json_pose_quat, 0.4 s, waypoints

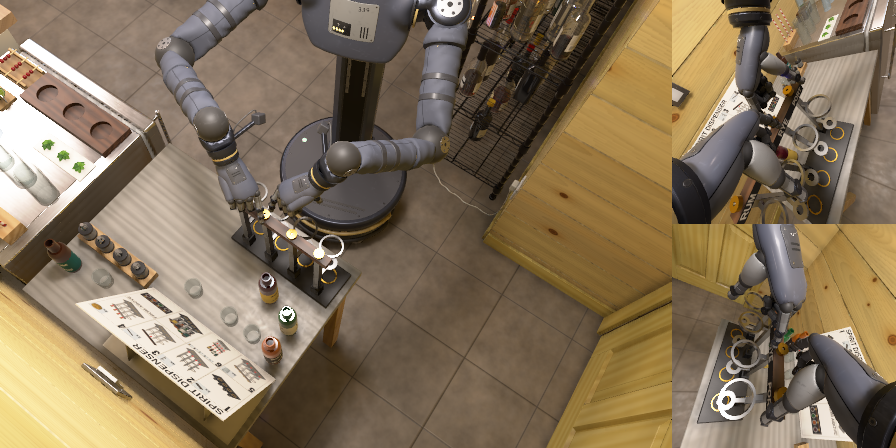R 626 -112 287, 0 0 -100, 69 73 0, 72, tips 15 -12 123, 15 106 123, 6 43 74, -10 40 66, -21 39 60. L 605 -7 288, 0 0 -100, -48 88 0, 71, tips 15 12 123, 15 -104 124, 6 -44 74, -10 -40 66, -21 -39 60. Base. Camera 1161 193 1463, -41 -7 -91, -26 96 4
{"right": {"position": [0.626, -0.112, 0.287], "rotation": [0.001, -0.370, -0.929, 0.002], "gripper": 0.072, "thumb": [0.015, -0.012, 0.123], "index": [0.015, 0.106, 0.123], "middle": [0.006, 0.043, 0.074], "ring": [-0.010, 0.040, 0.066], "little": [-0.021, 0.039, 0.060]}, "left": {"position": [0.605, -0.007, 0.288], "rotation": [0.001, -0.248, 0.969, 0.000], "gripper": 0.071, "thumb": [0.015, 0.012, 0.123], "index": [0.015, -0.104, 0.124], "middle": [0.006, -0.044, 0.074], "ring": [-0.010, -0.040, 0.066], "little": [-0.021, -0.039, 0.060]}, "base": [0.000, 0.000, 0.000]}

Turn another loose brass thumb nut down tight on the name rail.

{"right": {"position": [0.603, -0.116, 0.287], "rotation": [0.001, -0.369, -0.929, 0.000], "gripper": 0.071, "index": [0.016, 0.105, 0.124], "middle": [0.006, 0.044, 0.074], "little": [-0.022, 0.039, 0.059]}, "left": {"position": [0.625, -0.004, 0.288], "gripper": 0.073, "index": [0.015, -0.108, 0.123], "middle": [0.006, -0.044, 0.075], "little": [-0.021, -0.038, 0.060]}}
